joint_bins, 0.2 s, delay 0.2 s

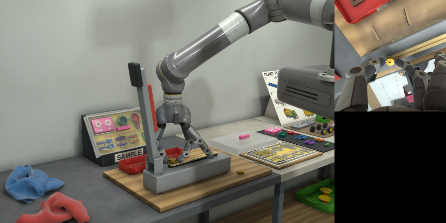R joints 6 79 60 104 114 -69 29, 465 331 115, 0 0 -100, -11 -99 1, 28, tips 0 -27 176, 30 117 164, 0 24 178, -30 117 164. Torso joints 952. Camera -691 689 543, 93 -27 -23, -28 -96 1

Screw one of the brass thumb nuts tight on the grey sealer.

128 130 130 127 128 125 128 48 128 128 128 128 129 128 128 128 128 128 128 128 129
